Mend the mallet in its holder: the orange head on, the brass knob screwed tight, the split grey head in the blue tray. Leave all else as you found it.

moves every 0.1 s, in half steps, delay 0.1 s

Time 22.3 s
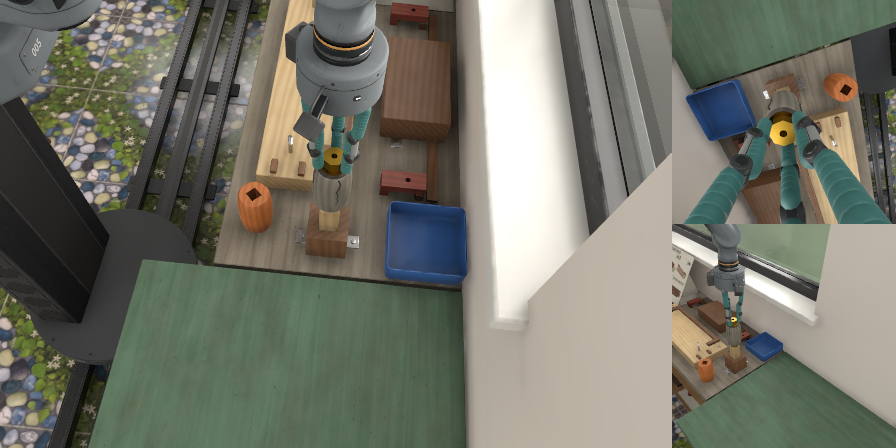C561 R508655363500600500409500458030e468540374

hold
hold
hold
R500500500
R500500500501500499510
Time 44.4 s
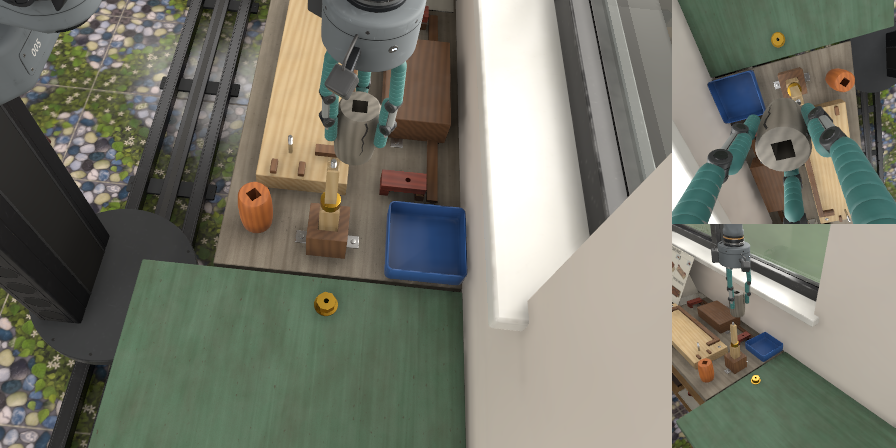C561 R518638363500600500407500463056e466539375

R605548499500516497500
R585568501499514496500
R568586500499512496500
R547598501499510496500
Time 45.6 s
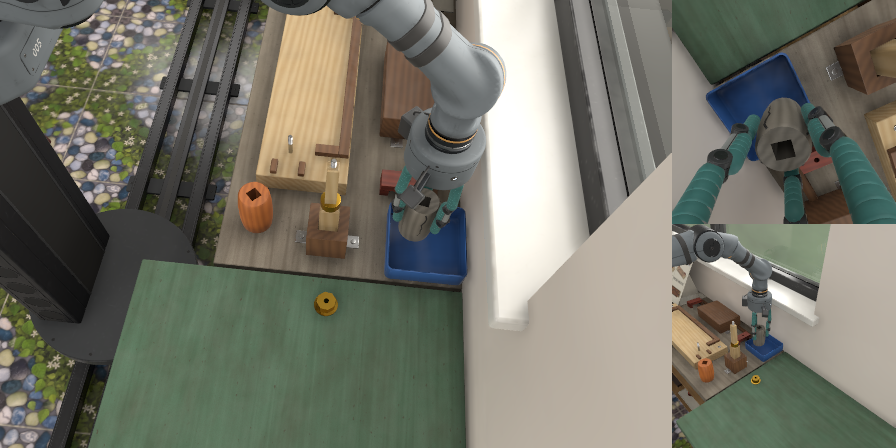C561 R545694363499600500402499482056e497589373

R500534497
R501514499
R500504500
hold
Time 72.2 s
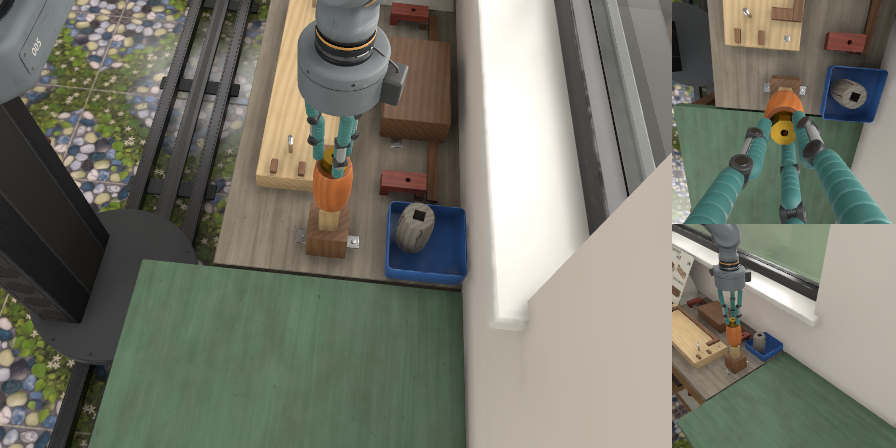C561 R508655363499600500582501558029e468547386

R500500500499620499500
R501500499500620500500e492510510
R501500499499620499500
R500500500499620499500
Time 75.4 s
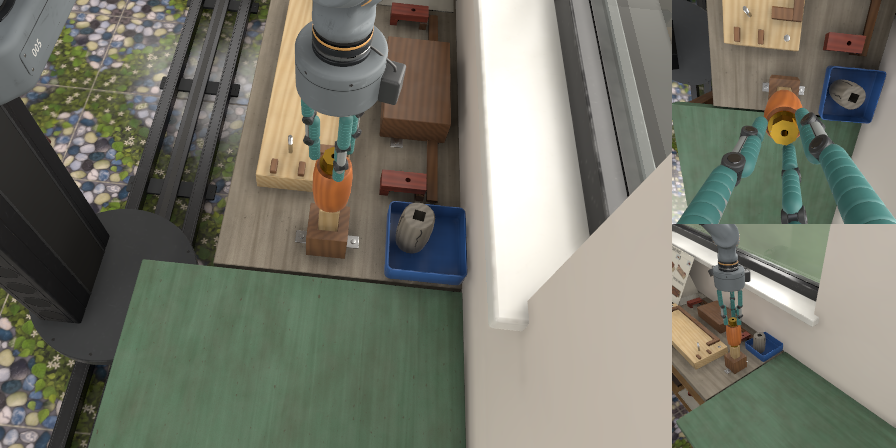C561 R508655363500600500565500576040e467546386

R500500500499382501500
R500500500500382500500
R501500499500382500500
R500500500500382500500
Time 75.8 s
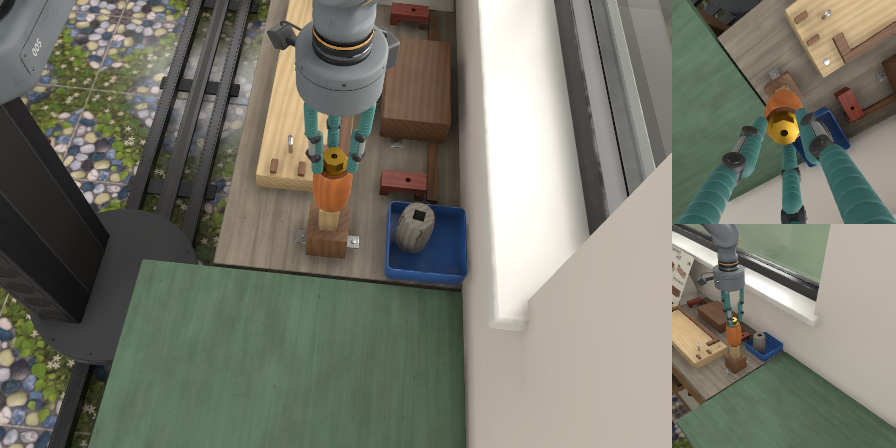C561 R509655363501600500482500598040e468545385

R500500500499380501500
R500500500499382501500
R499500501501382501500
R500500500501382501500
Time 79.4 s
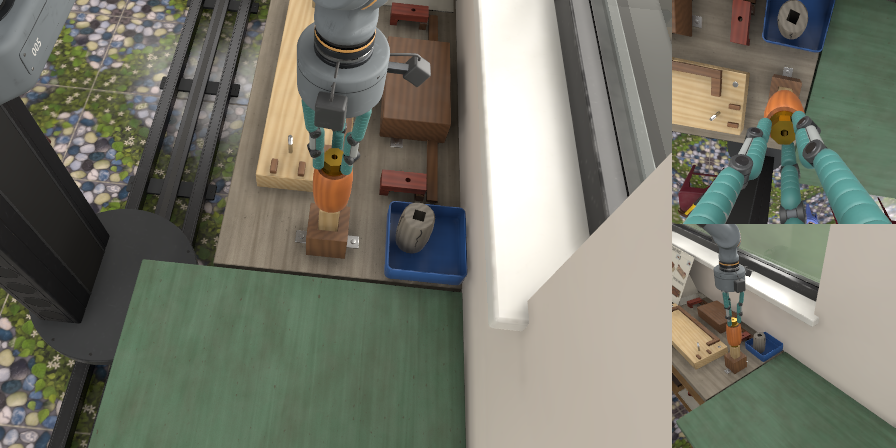C561 R508656363500600501567501426029e466550388

R501500499500618500500
R500500497500610500500
R499500499500570500500
hold
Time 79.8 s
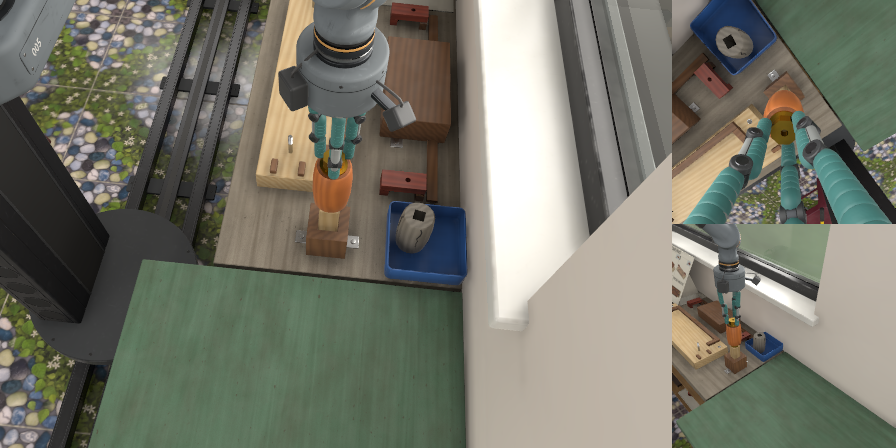C561 R509656363500600500492500400029e466552389

R500500500
hold
R500500500499500501510
hold
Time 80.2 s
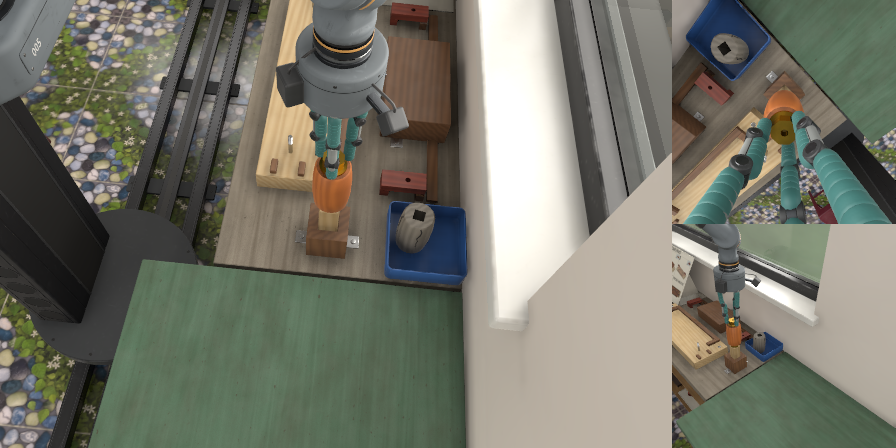C561 R508656363500600501487501401030e465552389

hold
hold
R501500501500492500500
R501500501500450500500
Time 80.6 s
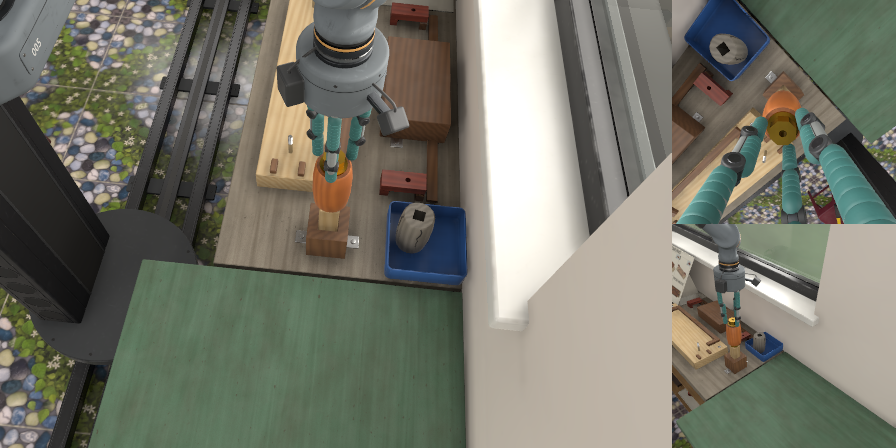C561 R508656362500600500488500401040e466552389

R500500500500406500500
R499500499500384500500
R500500500500380500500
R500500500500378500500
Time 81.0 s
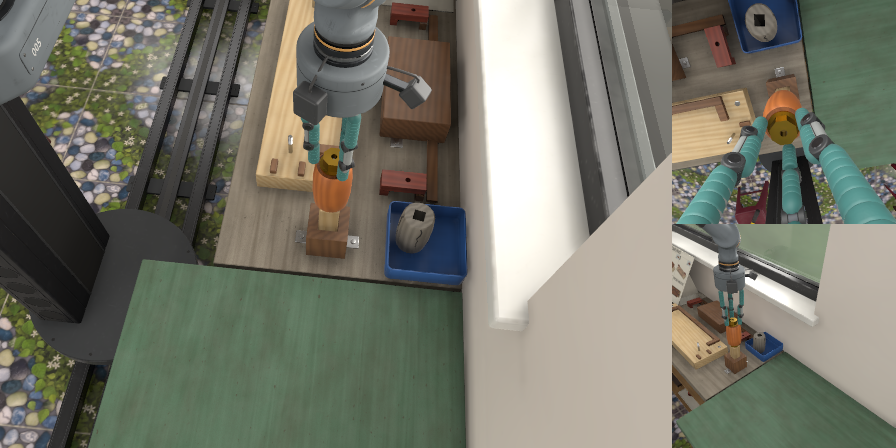C561 R508656363500600500554500416040e466551389

R500500500500380500500
R499500499500382500500
R500500500500380500500e500496497
R500500500500380500500
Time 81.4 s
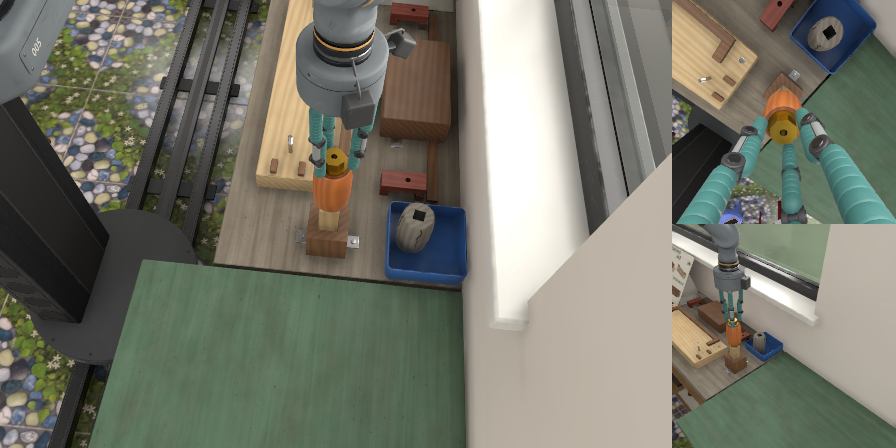C561 R508656363500600500599500489040e467548388

R500500500500380500500
R500500500500380500500
R500500500500380500500
R500500500500380500500
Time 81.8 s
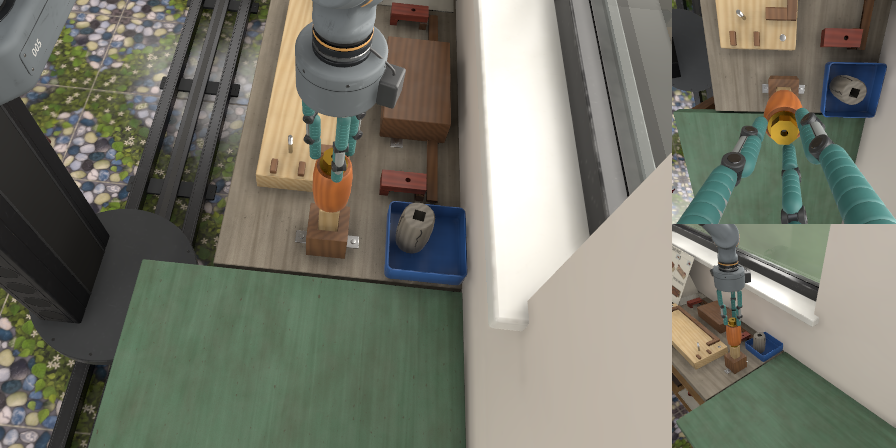C561 R509656363500600500570500571040e467547387

R500500500499380501500
R500500500499380501500
R500500500501380501500
R500500500501380501500
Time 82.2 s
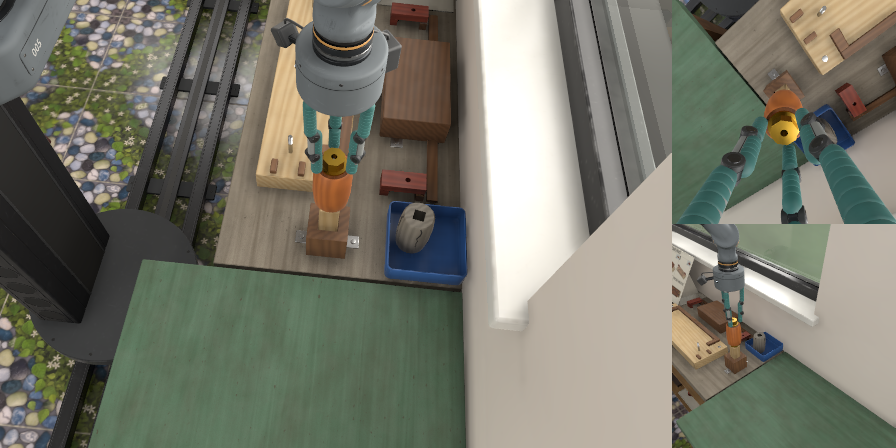C561 R508656363500600500488500599040e468545385

R500500500500382500500e502498496
R500500500500380500500
R500500500500380500500
R501500499500380500500
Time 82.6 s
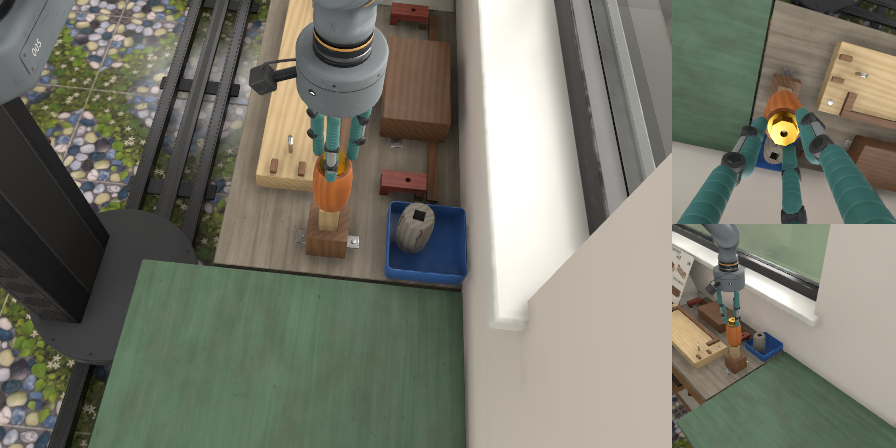C561 R508655363500600500415500553040e468544384

R500500500500382500500
R500500500500398500500
R500500500500418500460
R500500500500454500500
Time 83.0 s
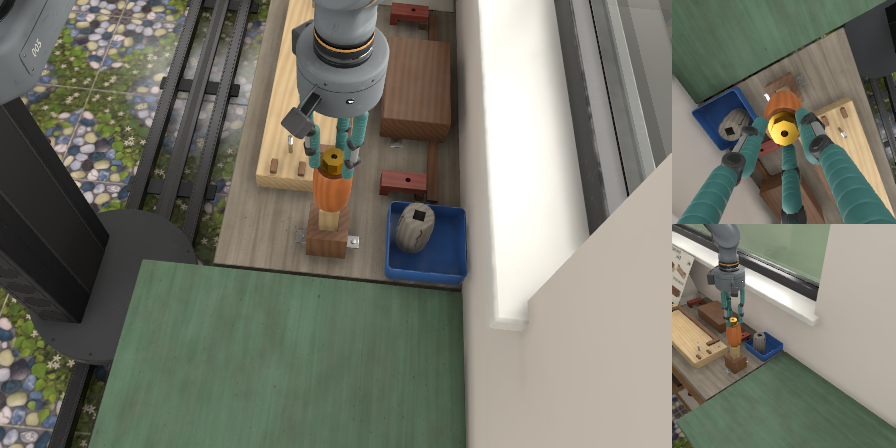C561 R509656362500600500403500475040e469543381

R500500500500484500500
hold
hold
hold
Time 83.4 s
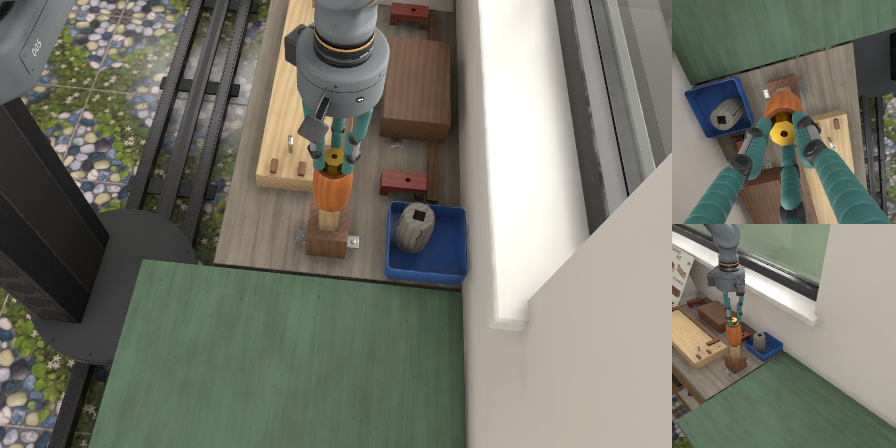C561 R509656363500600500408500462030e469542381

R500500500500508500500
R500500500500550500500
R500500500500596500500
R500500500500618500500
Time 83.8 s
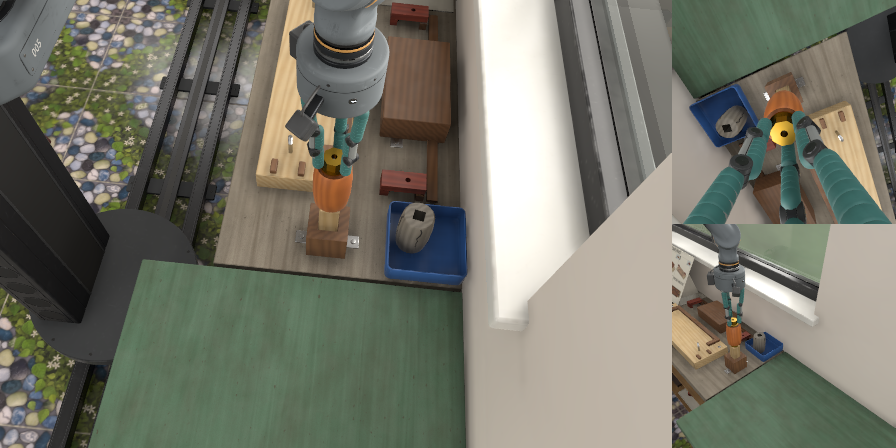C561 R509656363500600500401500486030e469542381

R500500500500620500500e498508513
R500500500500620500500
R500500500500620500500
R500500500500620500500
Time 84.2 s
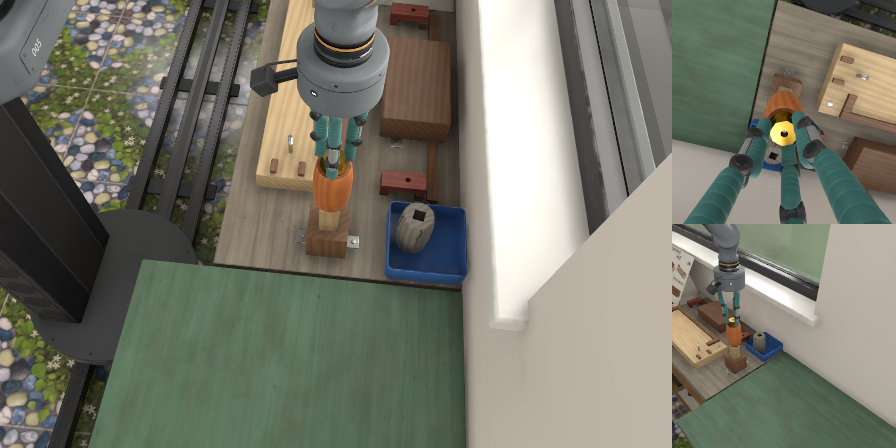C561 R509656363500600500427500569029e469544383

R500500500501620499500
R500500500501620499500
R500500500501620499500
R500500500500620500500e495512513
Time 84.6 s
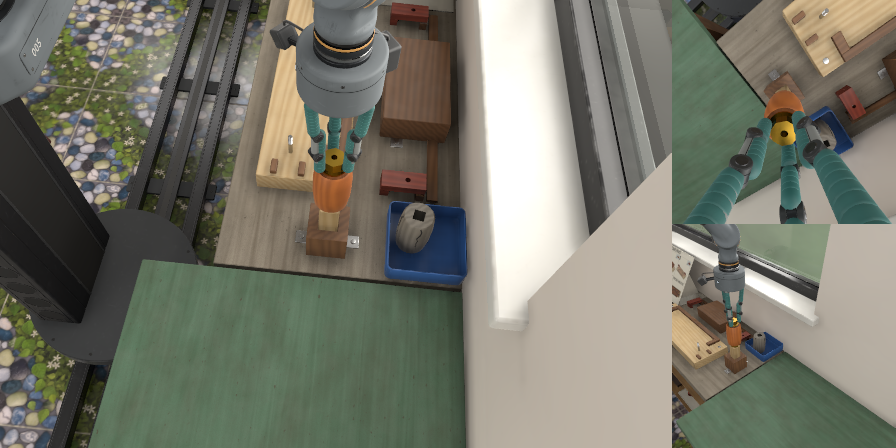C561 R508656362500600500508500600030e468545385

R500500500500620500500
R500500500499620499500
R500500500499620499500
R501500499501620499500
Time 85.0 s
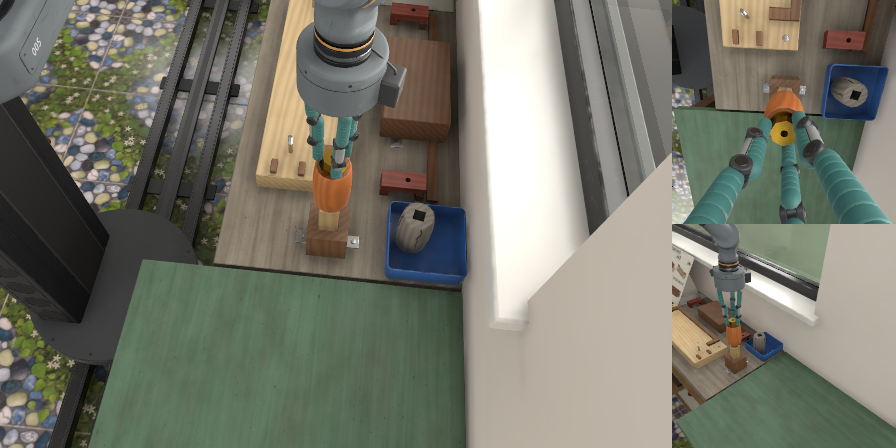C561 R508656363500600500583500556030e467547387

R501500499500620500500
R500500500499620499500
R500500500499620499500
R500500500499620499500
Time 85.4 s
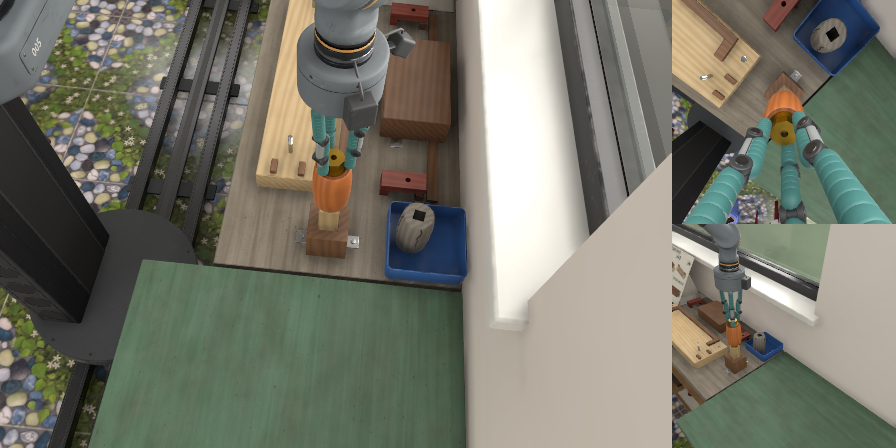C561 R508656363500600500595501470030e467549388

R500500500500620500500
R500500500500620500500
R500500500499620499500
R500500500499620499500e491512511
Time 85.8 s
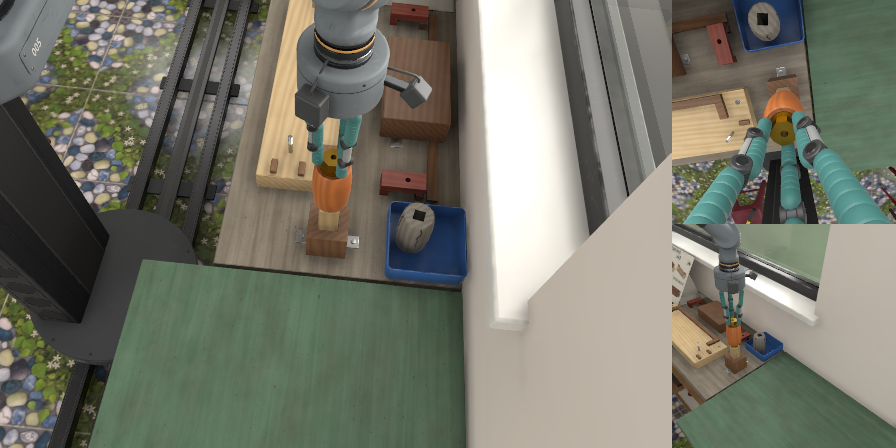C561 R508656363500600501536501407030e466551388

R500500500500610500500
R500500500500570500500
hold
hold
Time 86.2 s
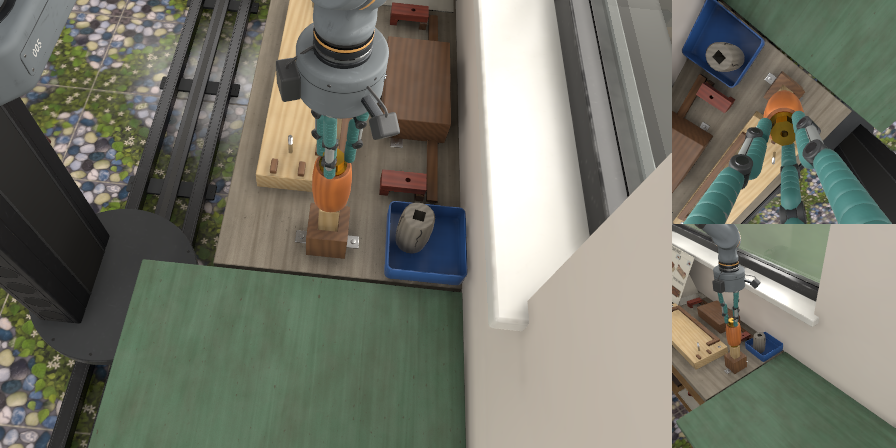C561 R508656363500600500473500404029e465553390

hold
R499500499500500500510
hold
hold
hold
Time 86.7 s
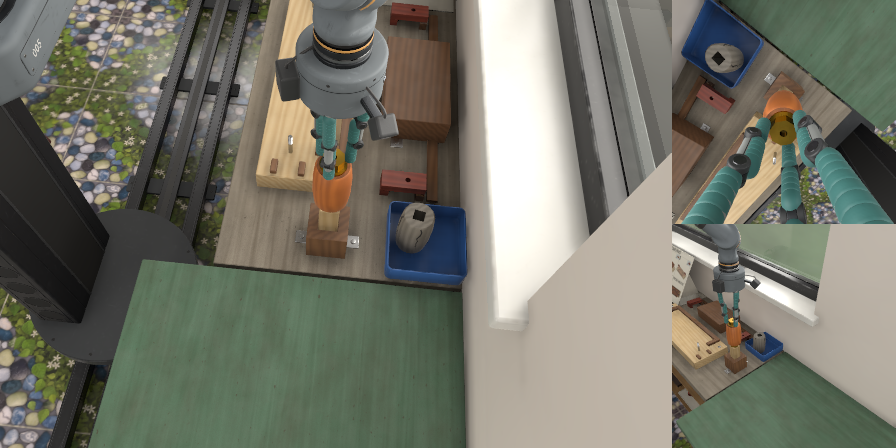C561 R508656363500600500473500404036e465553390

R501500501500474500500
R501500501500426500500
R500500500499392499500
R500500500500382500500
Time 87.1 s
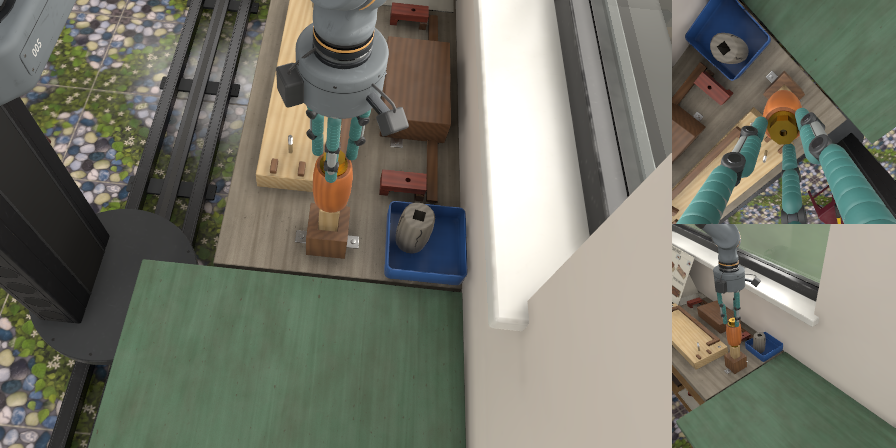C561 R508656363500600500498500400040e466552389

R500500500499380501500
R501500499500378500500
R500500500500378500500
R499500499500380500500
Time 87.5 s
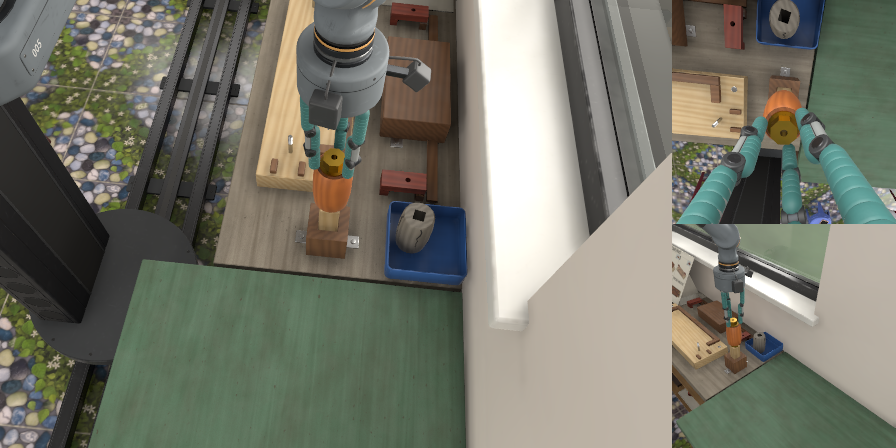C561 R509656363500600500576500435040e466550388

R500500500500380500500
R500500500500380500500e500494497
R500500500500380500500
R499500501500380500500
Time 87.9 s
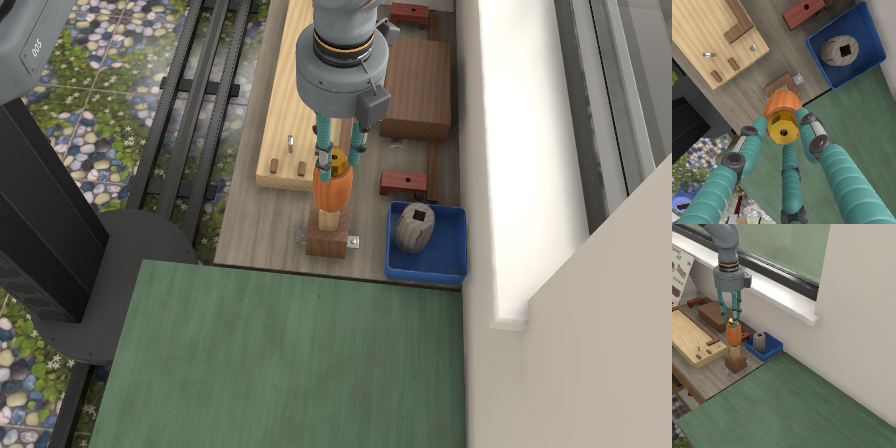C561 R508656362500600500598500519040e467548387

R500500500500380500500
R501500499500380500500
R500500500499380501500
R500500500499378501500
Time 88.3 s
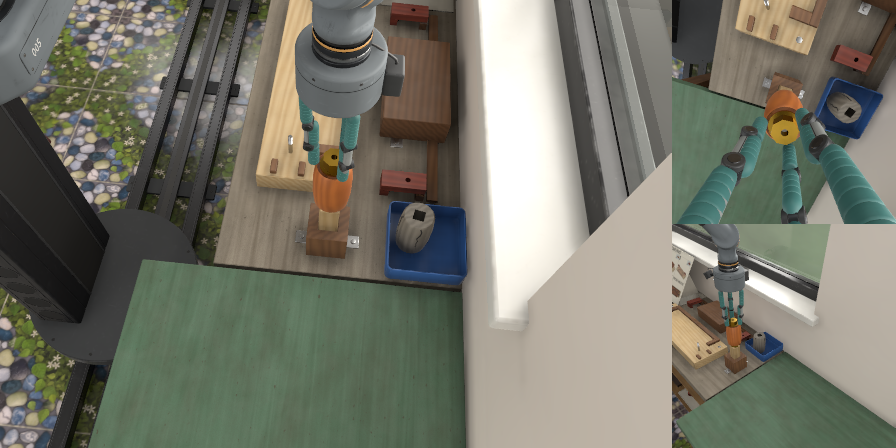C561 R508656362500600500546500589040e467546386

R500500500500380500500
R500500500501382501500e503500494
R500500500501380501500
R501500501500380500500
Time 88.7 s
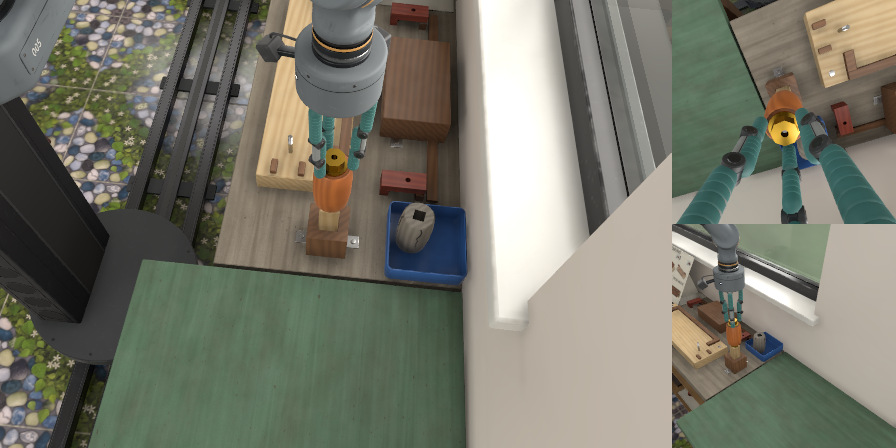C561 R508656362500600500459500591040e468545385

R500500500500380500500
R500500500500380500500
R500500500500380500500
R500500500500380500500
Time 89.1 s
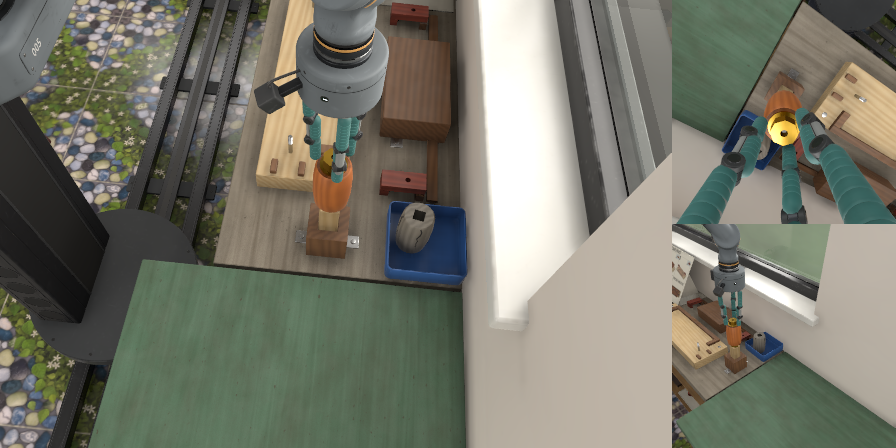C561 R508656363500600500403500525040e469543383

R500500500500388500500
R500500500500398500500
R499500499500426500460
R500500500500466500500
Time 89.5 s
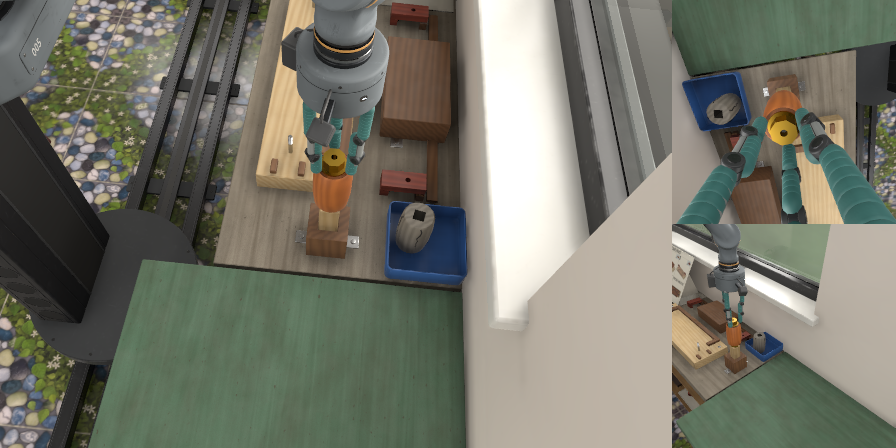C561 R508656363500600500416500445040e469542380

R500500500500492500500
hold
hold
hold
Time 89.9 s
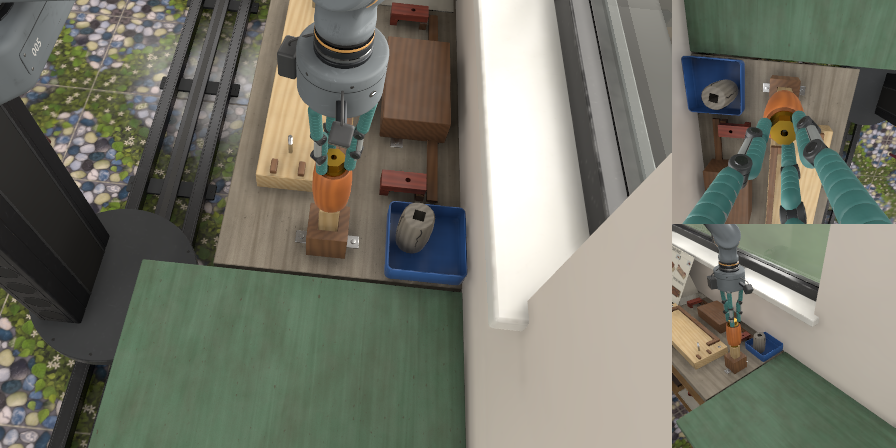C561 R508656363500600500426500433030e469542380

hold
hold
R500500500500526500500
R500500500500574500500
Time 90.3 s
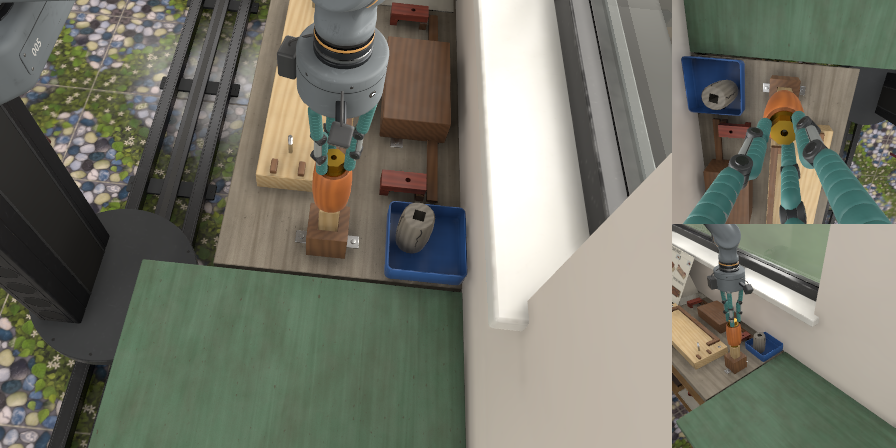C561 R508656363500600500426500433030e469542380

R500500500500608500500
R500500500500618500500e498510515
R500500500500620500500
R500500500500620500500
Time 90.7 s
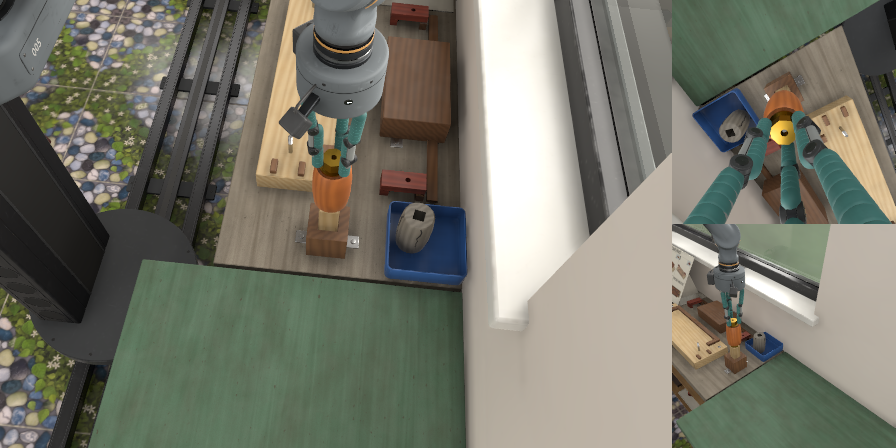C561 R508656362500600500400500496029e469543382

R500500500500620500500
R500500500500620500500
R500500500500622500500
R500500500500620500500
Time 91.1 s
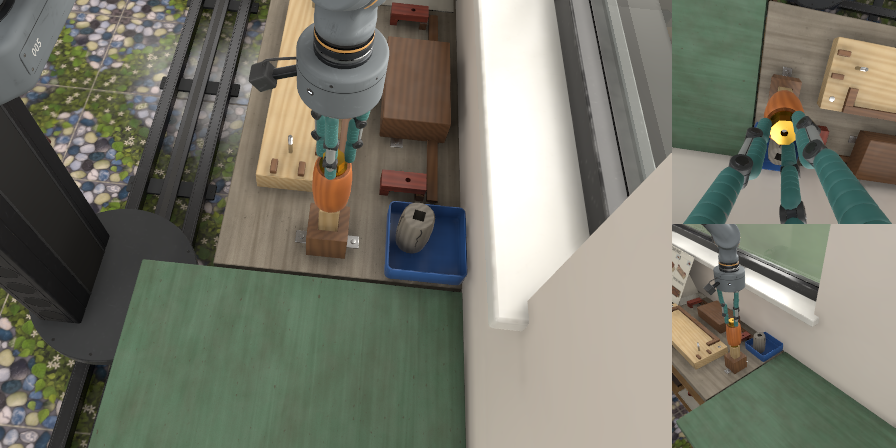C561 R508656363500600500435500576029e468544384

R500500500500620500500
R500500500500618500500
R500500500500620500500
R500500500499620499500
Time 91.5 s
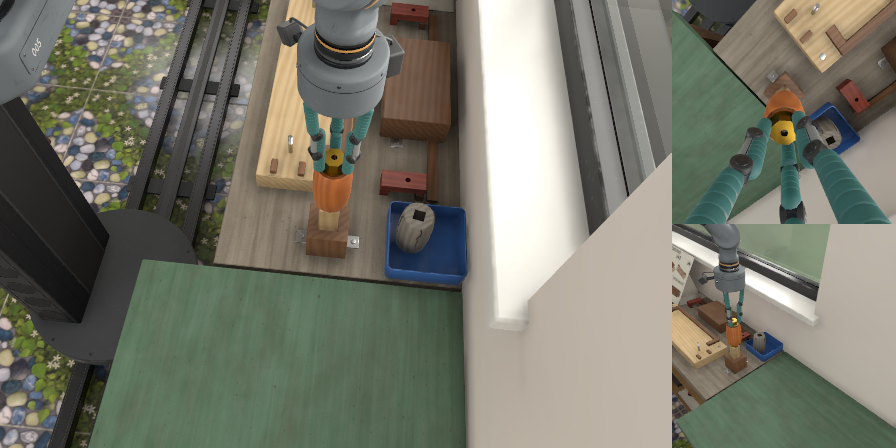C561 R509656363499600500518500598029e468546385

R500500500499620499500
R500500500500620500500e494512511
R500500500500620500500
R500500500499620499500
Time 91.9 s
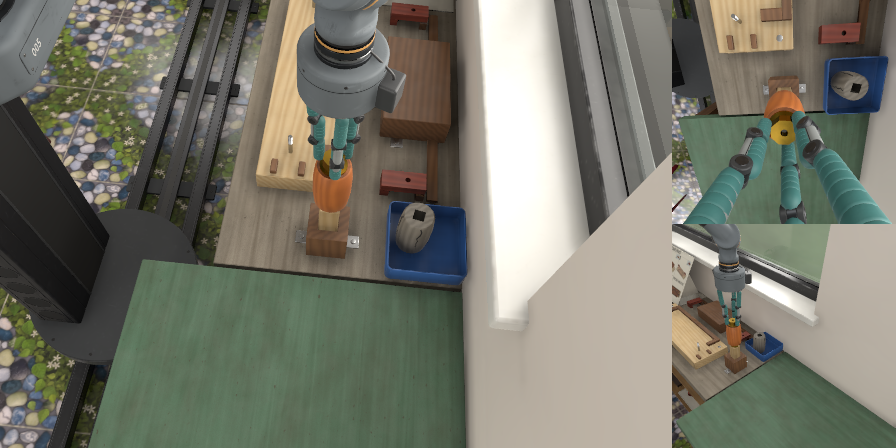C561 R509656362499600500588500547029e468548387

R500500500499620499500
R500500500500622500500
R500500500500622500500
R500500500500626500500
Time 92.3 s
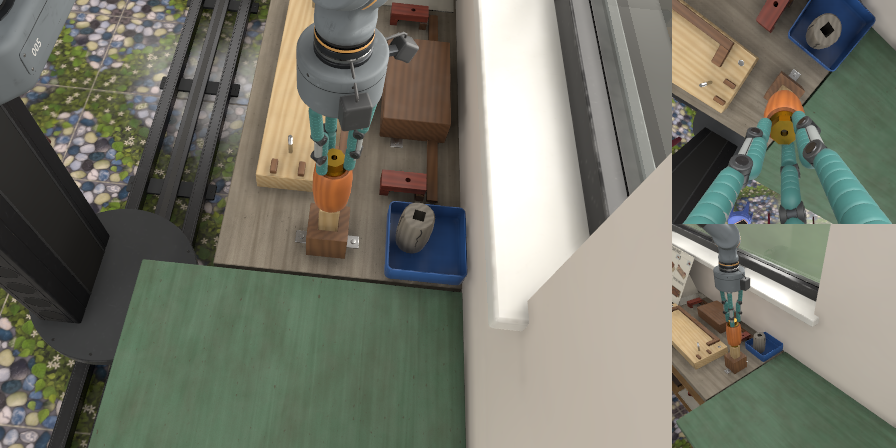C561 R508656363499600500593501463030e467550388

R501500499500628500500
R499502499500628500500
R497502497500626500500
R499502501500618500500
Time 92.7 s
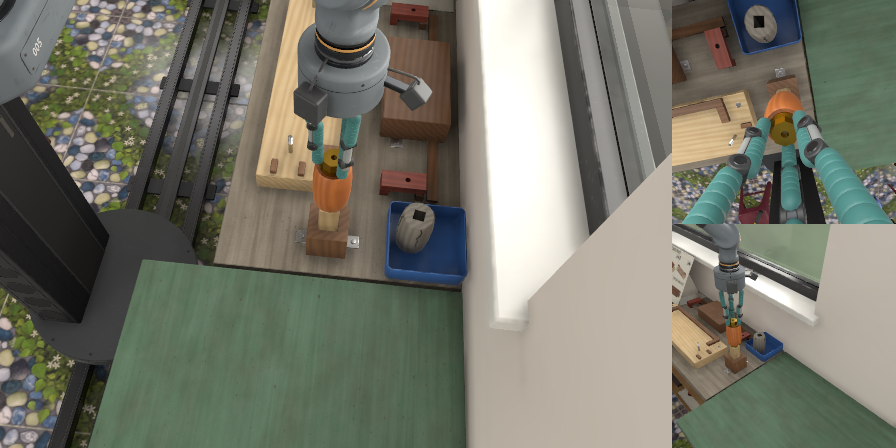C561 R509656363500600500531500405031e466551389

R500500500500590500500
R500500497500548500500
hold
hold
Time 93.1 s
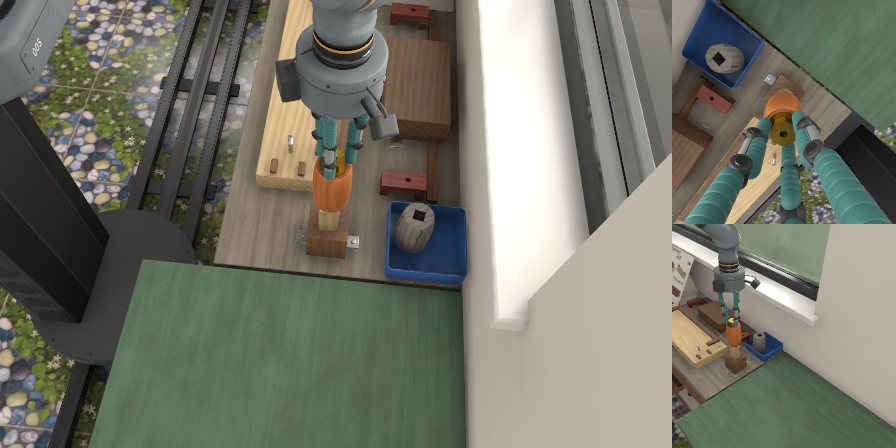C561 R509656362500600500472500404030e465552389

R499500501500506500516
hold
hold
R500500500
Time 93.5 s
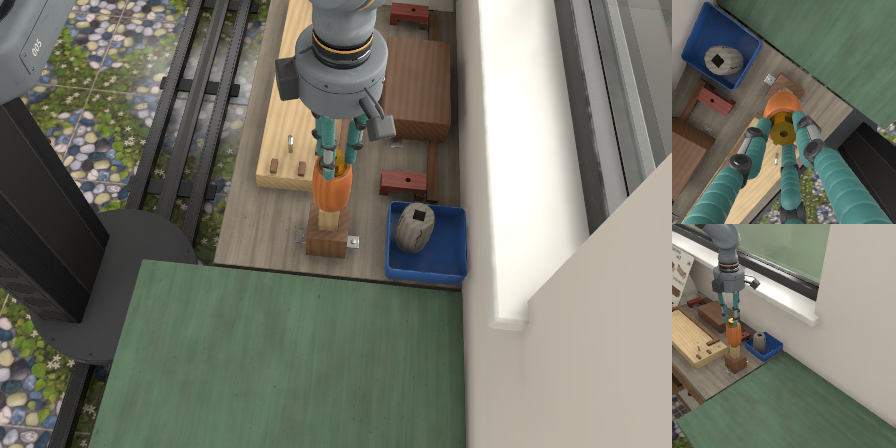C561 R508656363500600500470500405033e465552389

hold
hold
R500498500500500500524
R500478500
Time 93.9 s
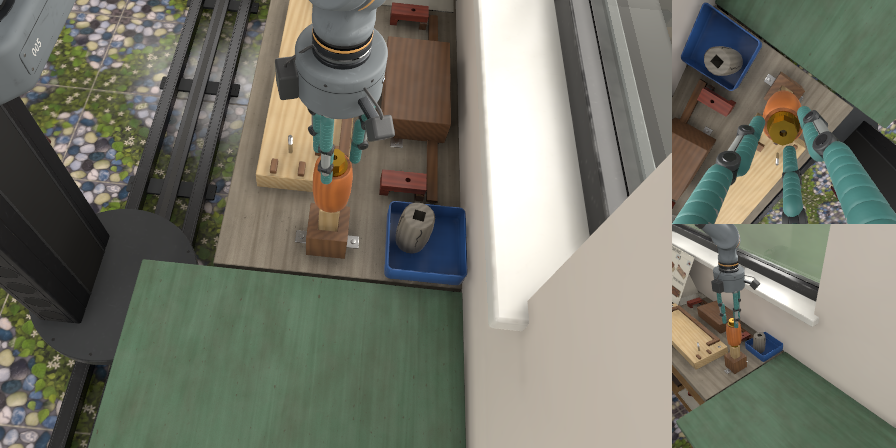C561 R508656363500600500469500405046e465552389

R499456501
R490430507
R477416513500500500525
R462420521
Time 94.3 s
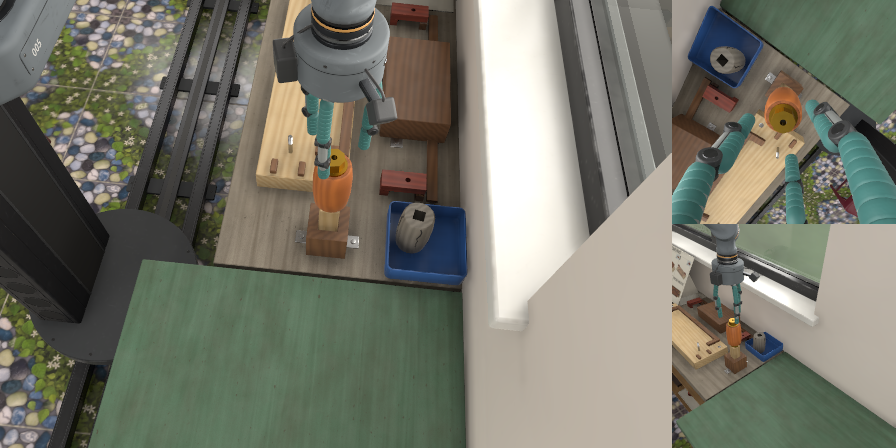C561 R508647363500600500469500405070e462547391

R454436526
R461454522
R474470516
R487486506
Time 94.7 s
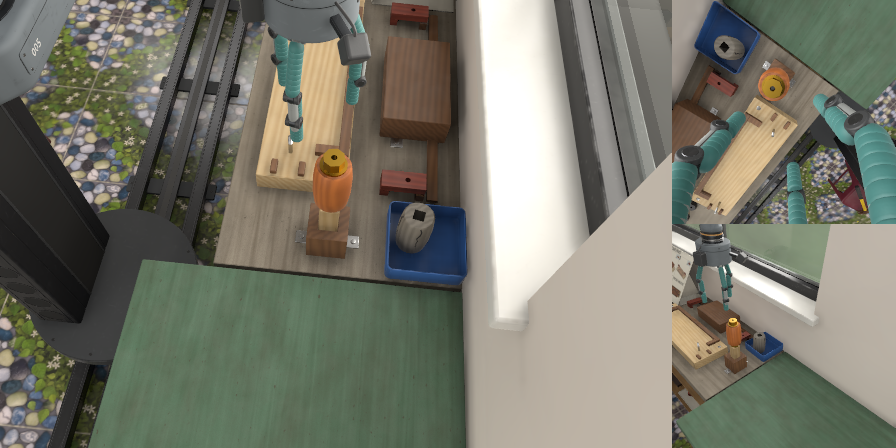C561 R499633368501600500469500405090e452538398

hold
hold
hold
hold
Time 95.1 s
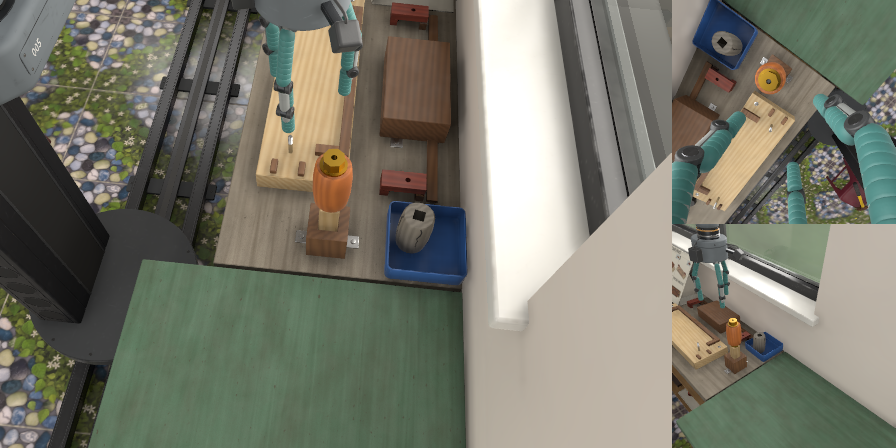C561 R498631369500600500469500405090e451537399

hold
hold
hold
hold
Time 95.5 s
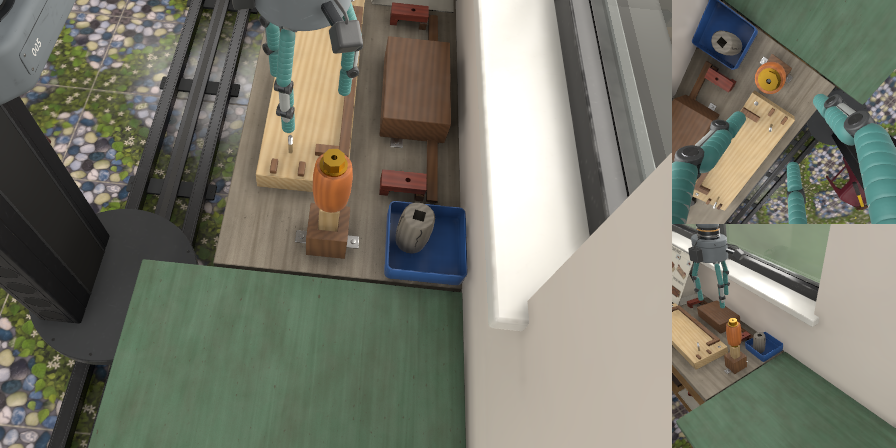C561 R498631369500600500469500405090e451537399

hold
hold
hold
hold
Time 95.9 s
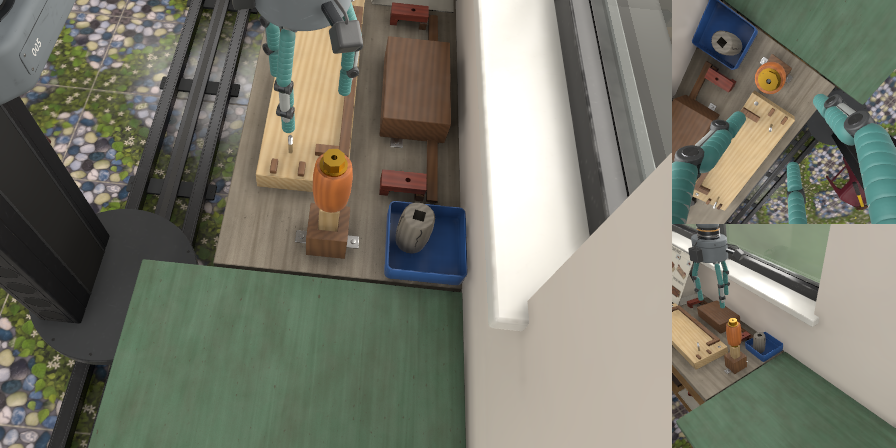C561 R498631369500600500469500405090e451537399

done
